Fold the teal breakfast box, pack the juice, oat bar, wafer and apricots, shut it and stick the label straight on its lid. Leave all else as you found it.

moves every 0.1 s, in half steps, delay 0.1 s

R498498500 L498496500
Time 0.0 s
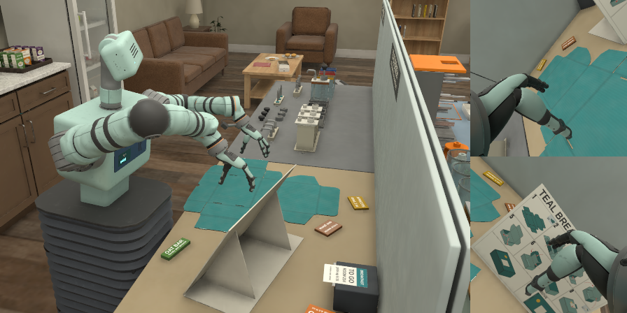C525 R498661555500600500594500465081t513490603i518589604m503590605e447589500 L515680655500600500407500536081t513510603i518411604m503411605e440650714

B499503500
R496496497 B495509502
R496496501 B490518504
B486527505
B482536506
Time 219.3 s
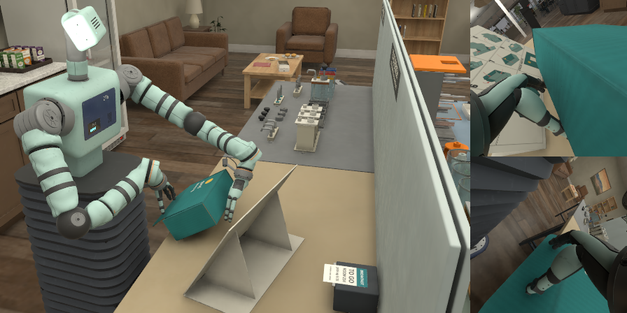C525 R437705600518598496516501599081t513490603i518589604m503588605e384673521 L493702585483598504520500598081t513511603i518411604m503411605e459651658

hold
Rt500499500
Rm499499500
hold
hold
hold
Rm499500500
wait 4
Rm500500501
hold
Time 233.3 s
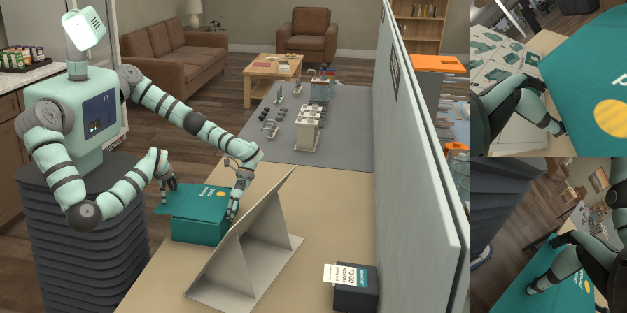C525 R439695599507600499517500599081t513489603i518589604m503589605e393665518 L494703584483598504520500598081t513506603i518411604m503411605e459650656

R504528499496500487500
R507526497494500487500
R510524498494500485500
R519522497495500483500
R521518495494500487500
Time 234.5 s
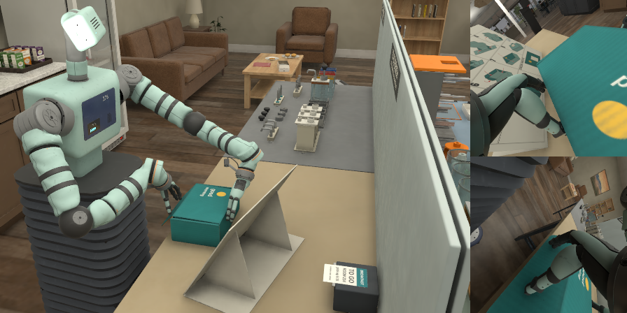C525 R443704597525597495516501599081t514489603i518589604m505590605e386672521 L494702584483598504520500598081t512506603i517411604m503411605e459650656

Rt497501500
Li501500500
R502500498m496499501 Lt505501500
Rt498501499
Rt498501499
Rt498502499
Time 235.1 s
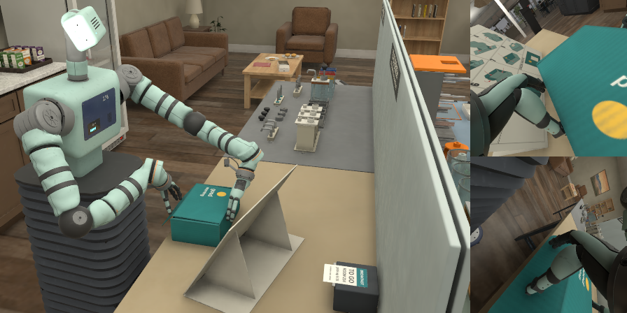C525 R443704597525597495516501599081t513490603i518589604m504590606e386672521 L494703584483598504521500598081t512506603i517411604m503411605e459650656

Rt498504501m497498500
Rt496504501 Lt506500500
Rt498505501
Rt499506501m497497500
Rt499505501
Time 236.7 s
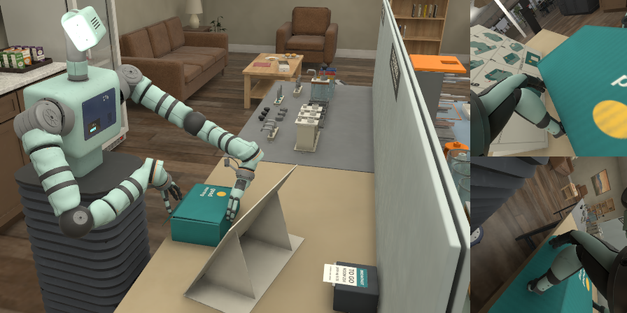C525 R443704597525597494516502599081t513494603i518589604m503590605e386671521 L494702584483598504521500598081t513506603i518412604m503411605e459650656

Li500506502
Rm498495501
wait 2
Li501502500
hold
Li501501500
Li501501500
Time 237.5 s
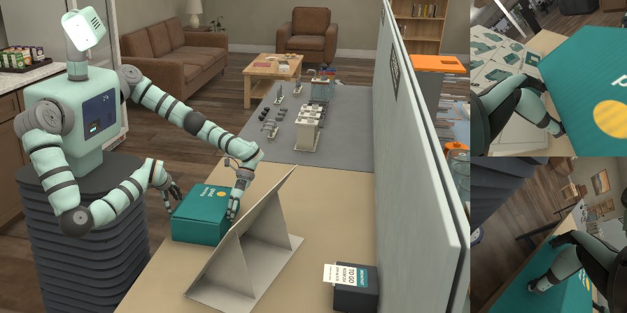C525 R443704597525597495516502599081t513494603i518589604m503590605e386671521 L495702584483598504521500598079t513506603i518419606m503411605e459650656

Lt506500500i501500500
Rm498494501 Li501501500
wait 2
Lt505500500
Li501502501
hold
Li501503501
Rm497494502
Lt504500500
Li500502500
Li500501500
R504500499m498494501
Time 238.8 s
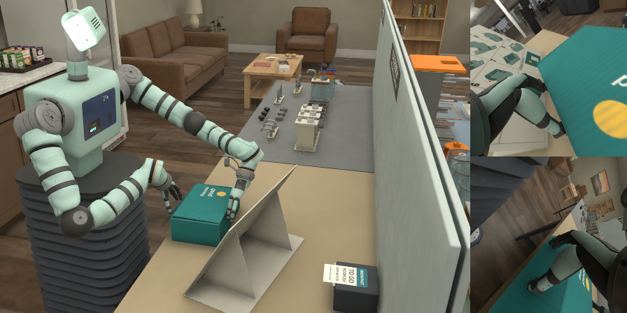C525 R443704597525597495516501599081t513494603i518589604m503590606e386672521 L494702584483598504521500598079t513506603i518420606m503411605e459650656

R512502498498504498500 Li501502501
R523502497499508496500t500500501 Lt504500500
R527496496m497495500 Li501501500
R527490494 Li502500500
R526482492m495496500 Li502499499
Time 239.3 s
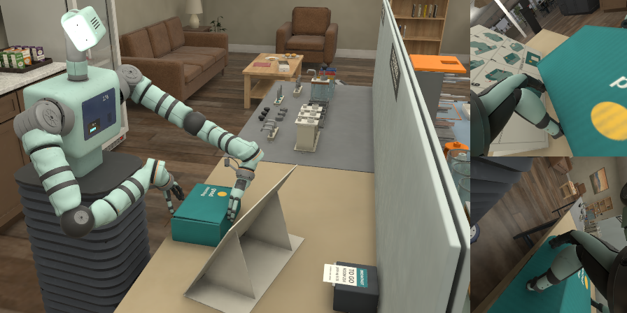C525 R446704598526596494518501598081t515494604i518589604m506588606e387672522 L495702584483598504520500598078t510506602i516419606m503411605e459650656

R522476491t495500499m494497500e516492502 Lt507501500i503499500
R521470493t494500499
R521464493t493500499 Li504500500
R521462493t492500500m493497501
R521462493m493498501
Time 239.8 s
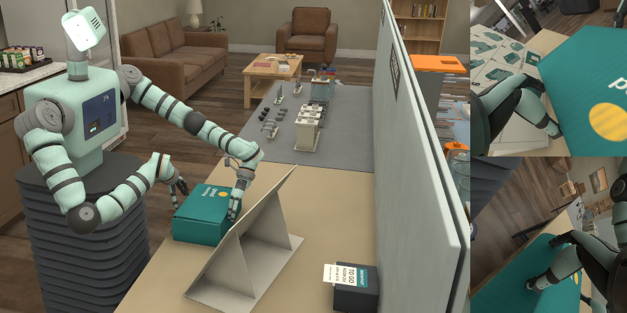C525 R451697596526596494518501598081t516494603i518589604m506588605e392668521 L495702584483598504520500598078t509505602i516418606m503411605e459650656

R523464494m494498501 Li504502501
R521462495t501497500m501502500 Li500495499
R523464494t503496500m504503499 Li499493499
R525468494 Li498493498
R526470492t502498500
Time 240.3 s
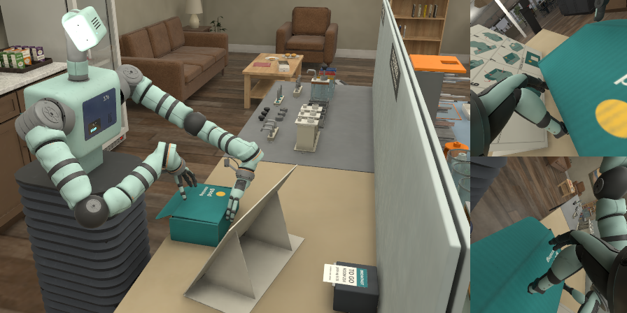C525 R457688594526596494519501598081t511491603i518589604m501588606e399662520 L494703584483598504520500598081t515506602i519415605m503411605e459650656

R525474494m501501500
R517482497
Lt501500500
hold
hold
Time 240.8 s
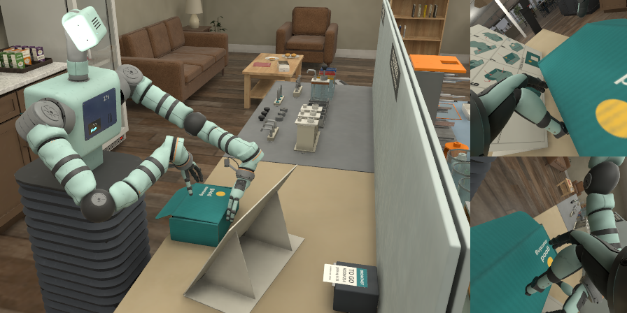C525 R463683593526596494519501598081t513489603i518589604m503590605e403658520 L494703584483598504521500598081t515506602i518411604m503411605e459650656

hold
Lt501500500
hold
hold
Lt501500500
Lt501500500
Lt499500500
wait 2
Lt499502501
Lt499504501
hold
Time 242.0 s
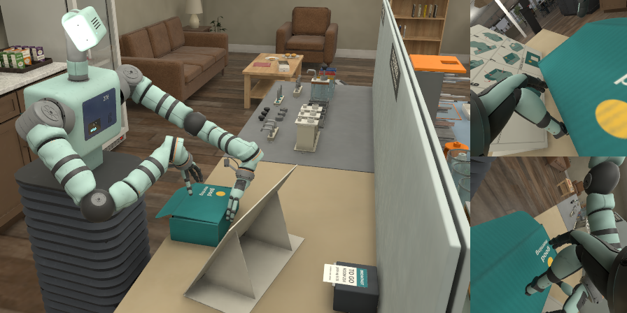C525 R463683593526596494519501598081t513489603i518589604m503590605e403658520 L494703584483598504520500598081t514507603i518411604m503411605e459650656

hold
hold
hold
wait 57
R470506508
R441516515498500498500e468528499
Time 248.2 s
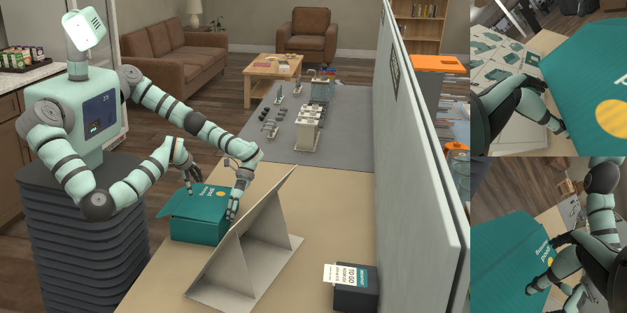C525 R462683593526596493519501598081t513489603i518589604m503590605e403658520 L494703584483598504520500598081t513510603i518411604m503411605e459650656

R422524520
R411526523
R407528524500498500500
R413532523e448538506
R435542516498498500500
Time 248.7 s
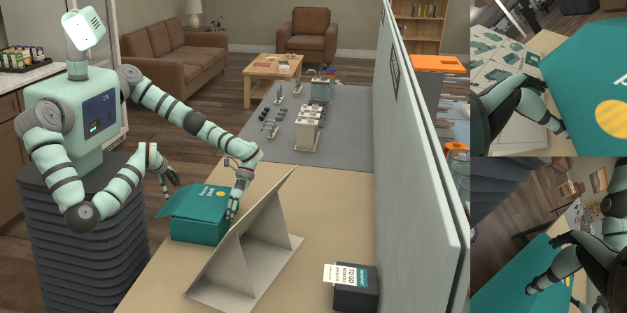C525 R440691599528596493519502598081t513489603i518589604m503590605e391667519 L494703584483598504520500598081t513510603i518411604m503411605e459650656

R458550512
R477554506
R490554502
R500546500
R508536499
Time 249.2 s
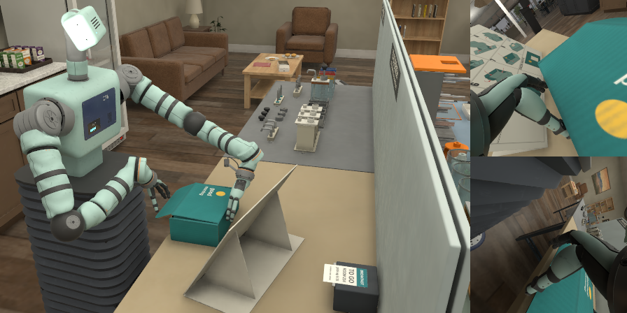C525 R432705601528596492518503598081t513489603i518589604m503590605e379675521 L494703584483598504520500598081t513510603i518411604m503411605e459650656

R517516497
R521496497
R519484497
R517478497502500502500
R515478496501500504500
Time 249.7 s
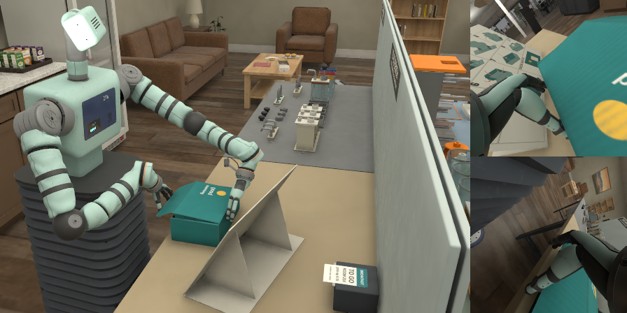C525 R436707600528596493518502598081t514489603i518589604m504590605e381674521 L494703584483598504520500598081t512510603i518411604m503411605e459650656

R515476496501500508500t499500500
R513474496502502510500
R513476496502502510500t498500500m498500500e520488499 Lt503500500
R507484497e512494502
R502492500t497500500e506498499 Lt504501500
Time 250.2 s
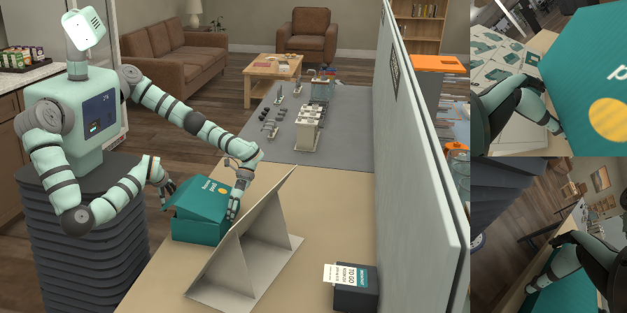C525 R439702599520598494518502598081t514489603i518589604m505590605e387671520 L495702584483598504521500598081t511510603i517411604m503411605e459650656

hold
Rm497499501 Lt505501500i501500500
Lt505500500
Rt497501500 Lt505500500i502499499
Lt505500500
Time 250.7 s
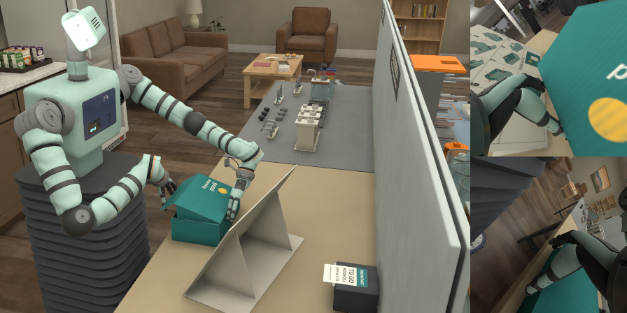C525 R440701599520598495518502598081t513489603i518589604m504590606e388670520 L495703584483598504521500598081t511510603i517411604m503411605e459650656

Rt498501500m498498500 Lt506500500i502501500
Li501504502
Li501506502
Li501506502
Lt506500500i501506501
Lt507500500i501505501
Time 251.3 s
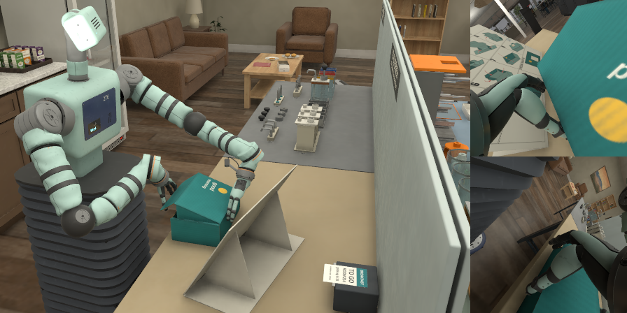C525 R440701599520598495518502598081t512490603i518589604m503589605e388670520 L495703584483598504521500598081t512511603i518415605m503411605e459650656

Rt499499499 Li501506502
Lt508499500i501506502
Rm498500500 Lt507498500
Rt498499499 Li501503500
Rt498500500 Lt506498500
Rt498501500 Lt504497500i500499500
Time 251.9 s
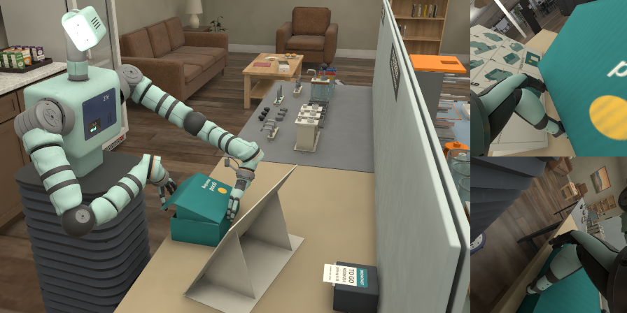C525 R440701599520598495518502598081t512490603i518589604m503589605e388670520 L495703584483598504521500598081t513510603i518421607m503411605e459650656

Rt499501500 Lt503497500i500501501
Rt500502500 Lt506497500
Rt500502500m499500499 Lt505498500i500500499
Rt500502500 Lt503498500i501499499
Li501497499
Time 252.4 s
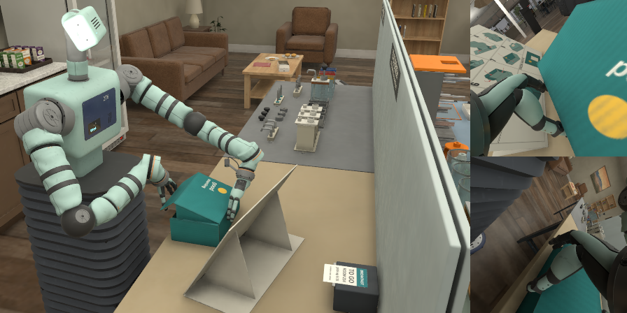C525 R440701599520598495518502598081t513493603i518589604m503589605e387670520 L495703584483598504521500598080t513508602i517421607m503411605e459650656

Rt499502500 Lt501498500
Rt499500500m500501500 Lt505499501
Rm500501501 Lt504499501
Lt505500500
Lt504500500
Lt505500500i500501500
Rt498500500 Lt503500500
Lt505500500
Rm499499500 Lt504499500i500501500
Lt501499500i500501501
Lt504499500i500502501
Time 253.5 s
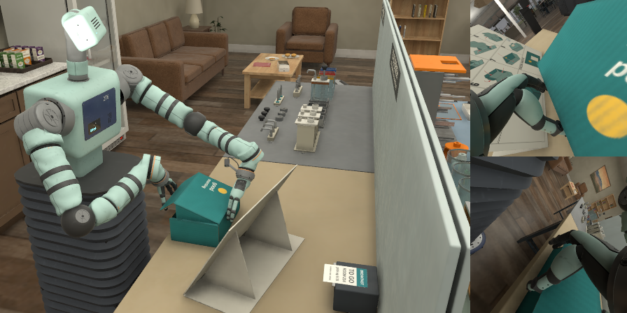C525 R440701599520598494518502598081t514494603i518589604m503590605e388670520 L494703584483598504521500598080t512507603i518419606m503411605e459650656

Lt505500500i500501500
Rm500499500 Li500499499
Li500498499
hold
Li500496500
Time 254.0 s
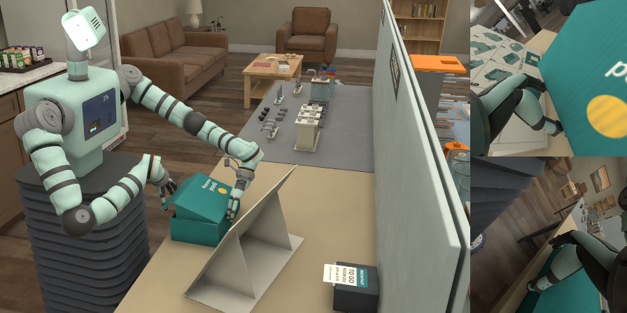C525 R440701599520598494518502598081t514494603i518589604m504589605e388670520 L494703584483598504521500598080t512507602i517419606m503411605e459650656

Lt503499500i501493499
Rm499500500 Lt504500500
Lt501499500i500496499
Lt505500500i500498499
Lt501499500
Lt505500500
Lt502499500
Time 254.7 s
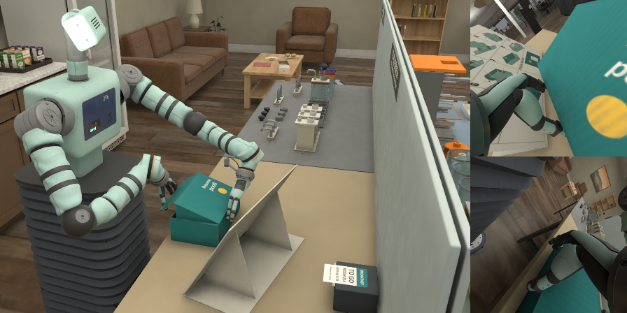C525 R440701599520598494518502598081t514494603i518589604m503589605e388670520 L494703584483598504521500598081t511507602i517413605m503411605e459650656

hold
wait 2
R506482499502500510500t498500499 Lt505500501i501496499
R513466496505500519500 Lt505500500i501495498
R521460493506500525500t497500500 Li501495498
R530460492508500528500t497500500 Lt506500500i501495498
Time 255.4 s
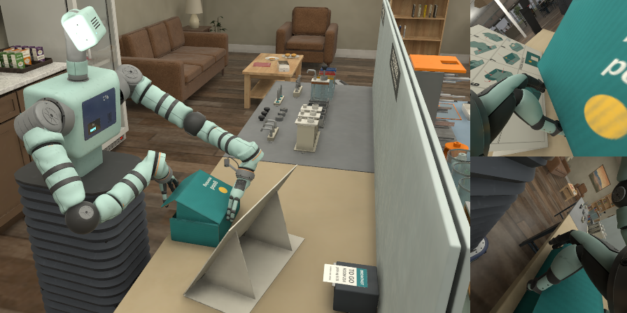C525 R441697599511599497518501598081t514494603i518589604m504589605e391667519 L494703584483598504521500598081t511507603i517413605m503411605e459650656

R540466490508500528500 Lt504499500
R547474487506500523500 Lt505499500
R547482487501500508500m499501500 Lt504499500
R544492489497500491500t497500500 Lt505500500
R538502492494500475500 Lt504500500
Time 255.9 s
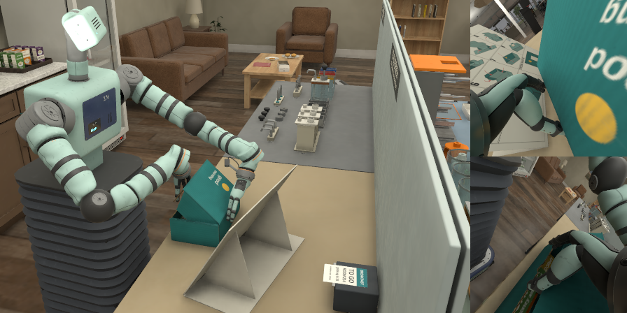C525 R452691596495600501518499598081t513494603i518589604m503590605e403658520 L495703584483598504521500598081t511507602i518411604m503411605e459650656

R530508492491500466500e487520508 Lt505500500
R523506494489500464500 Lt504500500
R519504495491500468500 Lt505500500
R500496500499500494500 Lt504500500
R479488505505500521500 Lt505500500
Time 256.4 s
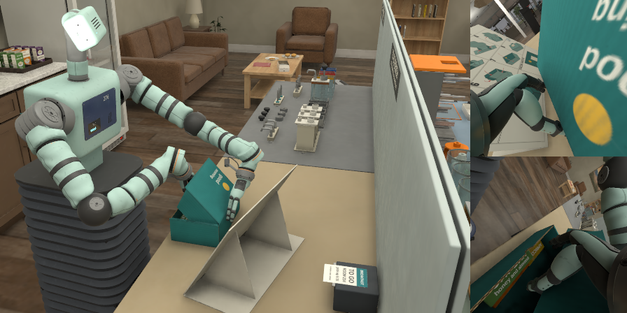C525 R460693594522597494518502598081t513494603i518589604m503590605e400662521 L494703584483598504521500598081t512507602i518410604m503411605e459650656

R464482509510500540500 Lt503499500
R456476511513500549500 Lt505500500i501498499
R451466513510500540500t499500500 Lt504500500i500501500
R449458512508500530500t500501500m500499500 Lt501499500
R451456513507500521500t501500500
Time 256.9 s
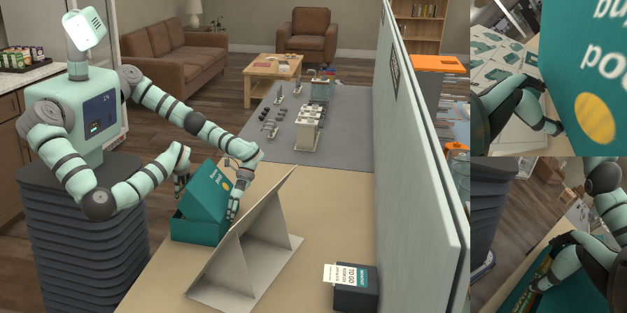C525 R449687597489599503518499598081t511494603i518589604m503590605e404657519 L495703584483598504521500598081t513507602i518413605m503411605e459650656

R458462508504500515500t501497500 Lt504499500
R475476504t501495500 Lt504500500
R491490503501498504500 Lt502500500
Lt499500500
Lt502500501
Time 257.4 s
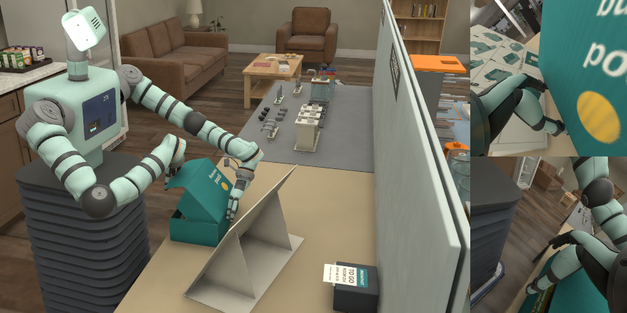C525 R442681598480598506518498598081t512490603i518589604m503589605e405653517 L494703584483598504520500598081t515507602i518414605m503411605e459650656

Lt501501501
Lt497503501
hold
Lt500503500
Lt500501500
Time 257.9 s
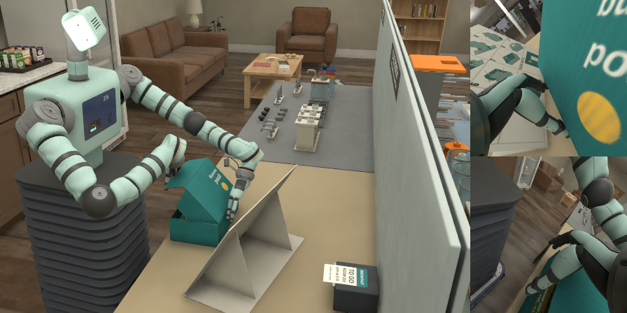C525 R442680598480598506518498598081t512490603i518589604m503589605e405653517 L494703584483598504520500598081t512509603i518414605m503411605e459650656

hold
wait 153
R497478493509506491500e483510491
R498456488519510485500e467516479
R498448486521512481500e461516476
R500446486523514479500
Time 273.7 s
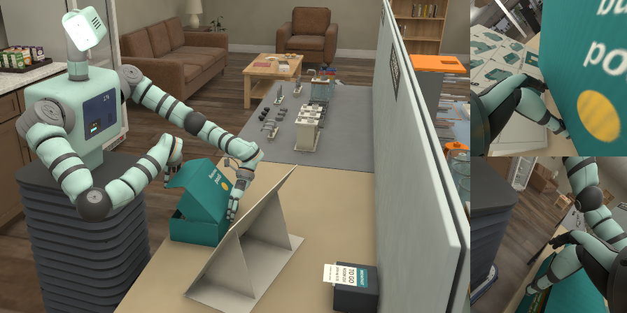C525 R442676597486598513521490597081t512490603i518589604m503589605e401655514 L494703584483598504520500598081t513510603i518414605m503411605e459650656

R504452486519520481500
R508464487513526484500
R512478490504530488500
R515488492497532491500
R517490495497532491500
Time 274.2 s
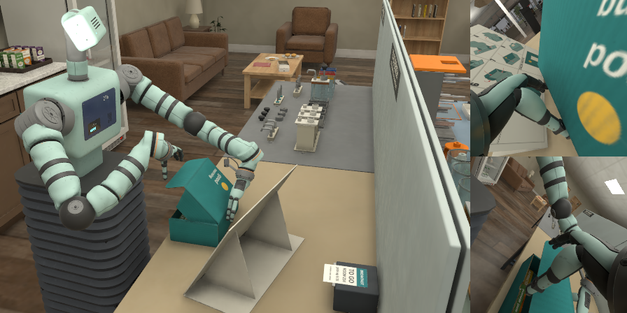C525 R445666594507596527538473589081t512490603i518589604m503589605e392658509 L494703584483598504520500598081t513510603i518414605m503411605e459650656

R517490495497534491500e493514507
R517490493497534493500e496514512
R515490492497534493500
R515492494495534493500
R517494493495534495500
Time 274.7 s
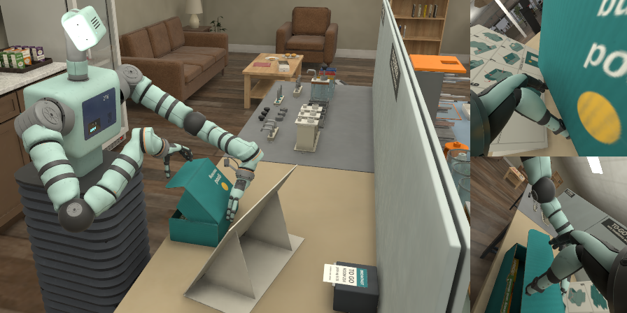C525 R450664591520596520562472573081t512490603i518589604m503589605e391660511 L494703584483598504520500598081t513510603i518414605m503411605e459650656

R518496491494532499500
R516500490493532505500
R516504490492532511500
R516506490492532513500
R514504488492532513500
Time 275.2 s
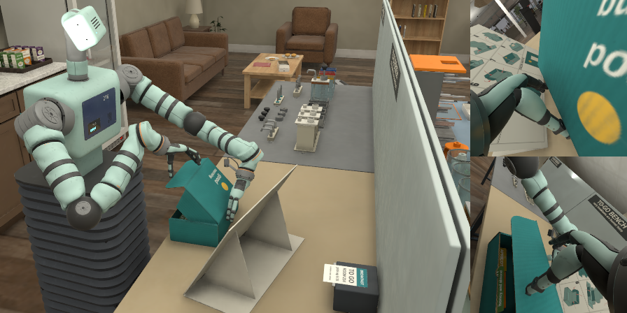C525 R456664588522597507583478552081t512490603i518589604m503589605e395661515 L494703584483598504520500598081t513510603i518414605m503411605e459650656

R514504488492530513500
R514504490492530511500
R511504492495526509500
R507500495497516506500e512500516
hold
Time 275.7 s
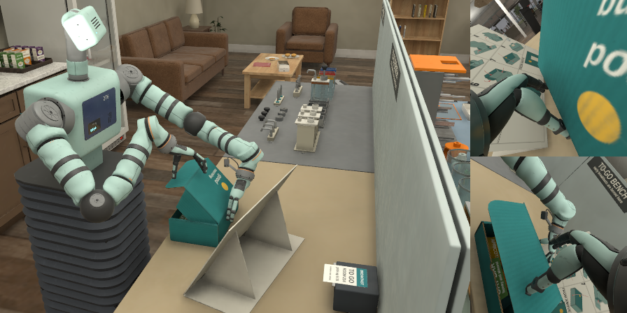C525 R460666584511599497596491527081t512490603i518589604m503589605e403658520 L494703584483598504520500598081t513510603i518414605m503411605e459650656

hold
hold
hold
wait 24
R502514500500496500500
R506530501500492498500
